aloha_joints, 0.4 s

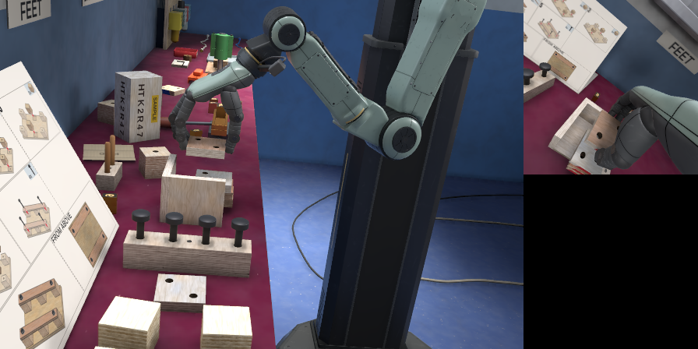R joints 73 9 123 -10 -96 13, 210 -489 138, 1 -1 -100, -1 -100 1, 68, tips 20 12 149, 27 99 150, 5 99 150, -16 99 145. Torso joints 646. Base. Camera 1261 -464 478, -93 8 -35, 4 99 11
[1.274, 0.158, 2.150, -0.183, -1.670, 0.232, 0.59, 0.020, 0.012, 0.149, 0.027, 0.099, 0.150, 0.005, 0.099, 0.150, -0.016, 0.099, 0.145, 0.646, 0.000, 0.000, 0.000]

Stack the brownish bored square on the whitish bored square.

[1.269, 0.069, 2.110, -0.177, -1.556, 0.251, 0.46, 0.019, 0.034, 0.146, 0.027, 0.086, 0.149, 0.005, 0.092, 0.149, -0.016, 0.097, 0.145, 0.646, 0.000, 0.000, 0.000]
